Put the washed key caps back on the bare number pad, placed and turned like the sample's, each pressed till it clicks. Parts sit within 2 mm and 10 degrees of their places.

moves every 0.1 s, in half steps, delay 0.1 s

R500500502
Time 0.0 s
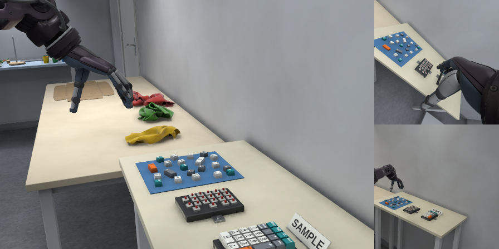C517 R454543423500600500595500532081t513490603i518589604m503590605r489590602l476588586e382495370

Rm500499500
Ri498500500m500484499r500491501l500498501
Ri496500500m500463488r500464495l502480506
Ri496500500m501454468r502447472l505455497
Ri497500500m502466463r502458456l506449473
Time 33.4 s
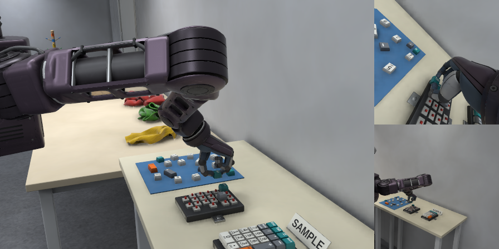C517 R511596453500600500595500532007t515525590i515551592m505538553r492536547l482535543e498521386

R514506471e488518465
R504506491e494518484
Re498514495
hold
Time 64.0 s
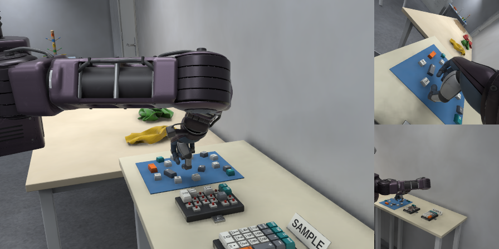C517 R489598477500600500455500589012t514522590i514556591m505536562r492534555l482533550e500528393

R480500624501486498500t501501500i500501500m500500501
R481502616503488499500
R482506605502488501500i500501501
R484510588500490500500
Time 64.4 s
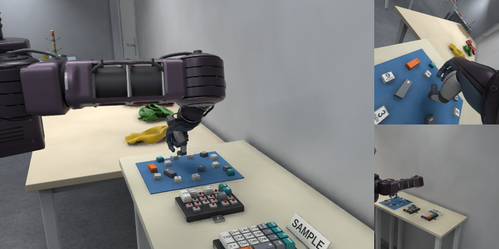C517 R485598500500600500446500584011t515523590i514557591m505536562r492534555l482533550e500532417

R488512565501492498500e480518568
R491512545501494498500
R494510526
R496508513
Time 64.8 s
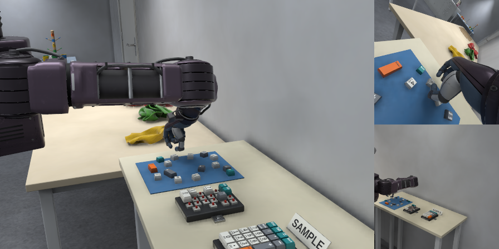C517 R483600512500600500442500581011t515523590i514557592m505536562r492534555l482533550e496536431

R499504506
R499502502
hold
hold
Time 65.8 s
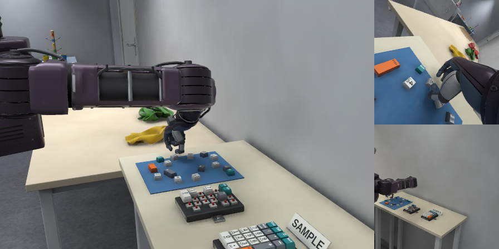C517 R483603513500600500442500581011t515523590i514557592m505536562r492534555l482533550e495539433

R498516499
R498510499t500505500i501495500
hold
Ri500495500
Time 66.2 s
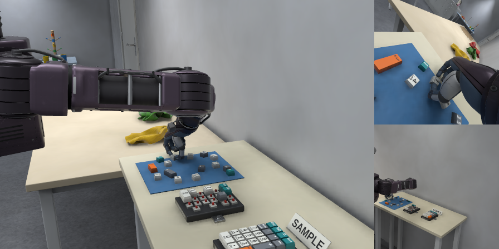C517 R483607513500600500442500581010t515524590i515556592m505536562r492534555l482533550e495542433

Rt500498500i500499499
Rt500500499i500497498m500500499l500500499
R497500501t500504498i501495497m500500497r500500498l500500498
Rt501506497i501494497l501500498
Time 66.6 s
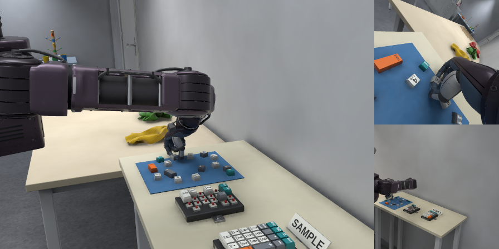C517 R483607513500600500442500581007t515525590i515552591m505536562r492534555l482533550e495542433

R497496501i501495498m500500497r500500497l501500498
R497490501t501506498i501494498m500500497l501500498
R497466501t500506498r500500498
R497446496m500500497r500500498l500500498e509460491
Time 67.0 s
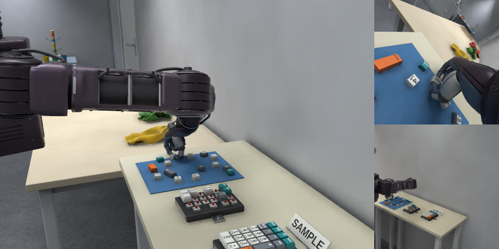C517 R483607513500600500442500581006t515526590i515552591m505536558r492534552l483533547e495541433

R501444480500502500500t500507497i501493497r500500498
R505458462500504500500
R510478438500508500500m500500498r500500498l500501498
R514490420500510500500
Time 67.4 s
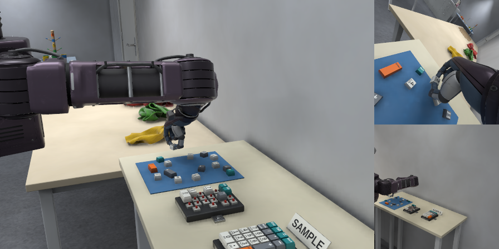C517 R484598510500600500443500582006t515526590i515552592m505536555r492533550l482533545e497534429

R517498401500512500500e519478402
R518498391500514500500m500501499r500501499l500501499e514476393
R518500382499516502500e507482381
R520500376499516502500
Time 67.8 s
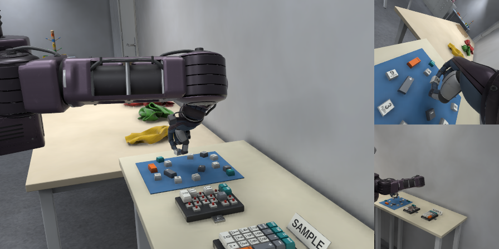C517 R488596492500600501449500586006t515526590i515552592m505537554r492534548l482534543e501530411

R521498375497516501500
R522500377498516499500r499501499
R520500381498516499500
R520502385500514500500
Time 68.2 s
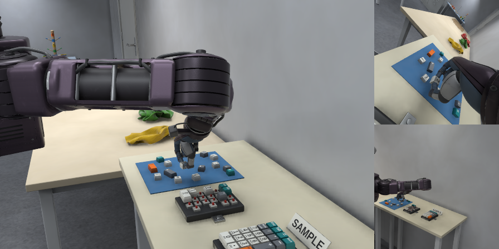C517 R492596468500600500459500591006t515526590i515552592m505537553r492535548l482535543e499529386

R517502397500512500500e459498402
R514504411497510501500
R512504430497508501500
R508506448497506501500
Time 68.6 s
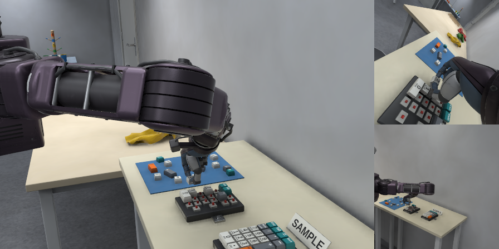C517 R496597448500600501468499595006t515526590i515552592m505537553r491535547l482535543e491529367

R505506471500504500500
R502506492
R500506500
R498502504
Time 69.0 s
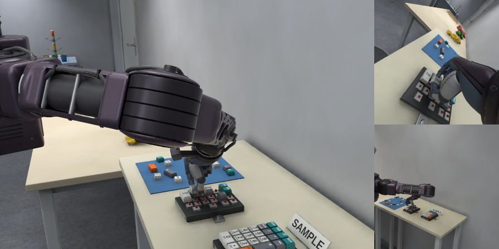C517 R497598440500600501471499596006t515526590i515552592m505537553r491535547l482535543e487530361

hold
hold
hold
R499504502
R499510502t501505498i501495498r500501499
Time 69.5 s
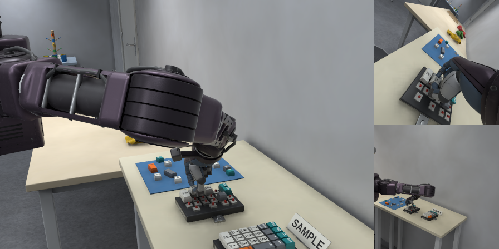C517 R497598440500600500471500596006t515526590i515552592m505537553r491535547l482535543e487530361

R497512501r500501500
R497510501t500504499i500496499
Rt500503499m500500501r500500501l500500501
Rt500502499i501497499
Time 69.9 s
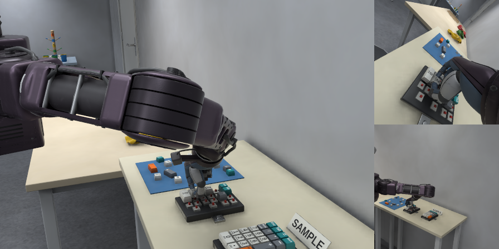C517 R497600441500600500471500596007t515525590i515551592m505537553r491536547l482535543e487531361

Rt500501500i500499500
Rt500499500i500501500m500500499r500500499l500500499
Rt500497500i500504500m500500499
Rt500497500
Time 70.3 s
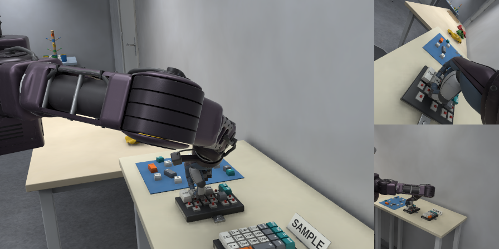C517 R497600440500600500471500596008t514524591i515552592m505537554r491536547l481535543e487531362

hold
R500500500498500499500t500500499i499502501
R502494496495502497500t500501500i499502501
R504490491491502496500t500501500i499502501
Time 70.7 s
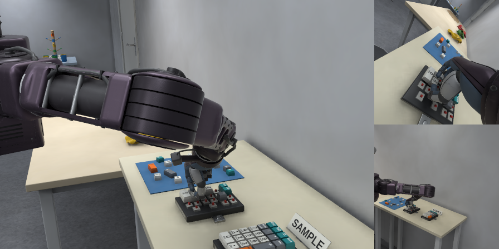C517 R497600440500600500471500596011t514522590i515554591m505537553r491536547l481535543e487531361

R507492481488500497500i499503500m500500501r500500501l501500501
R510498476488500497500i500501500m500499505r500498502l500500502
R508508479492500498500m500500505r500499505l500499503
R504516493m500500505r500499503l501498505
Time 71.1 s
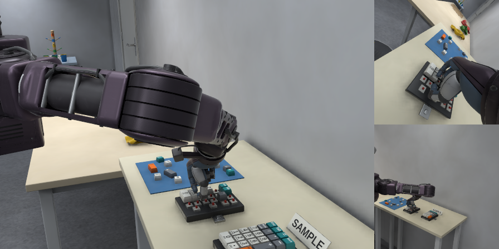C517 R499600436502600493471508596012t514523590i514557592m505537556r491534549l481535544e487530361

R498518499m500500504r500500502
R497518501i500501501r500500502
R499516497
R499516497i499502503r500500502l500500501
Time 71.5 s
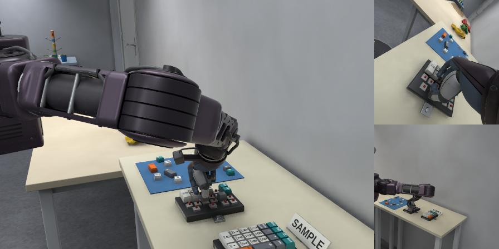C517 R499601436502600493471507596010t514523590i515555589m505537561r492534552l482533548e487530361

Ri499503504r500500502
Ri499503505
Ri499504505
R499506497i499504506
R500494496500498500500i499505506
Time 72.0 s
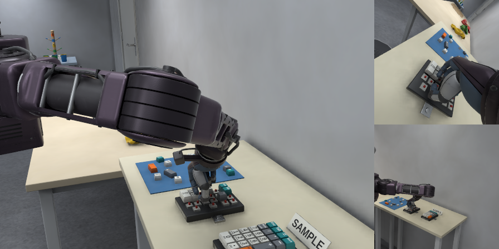C517 R499601436502600493471507596010t514523590i515554589m505537561r492534554l482533549e487530361

R501486507504504502500i499505505
R503482526508514502500
R508486553508526502500
R511492572508536502500i500498498m500500501
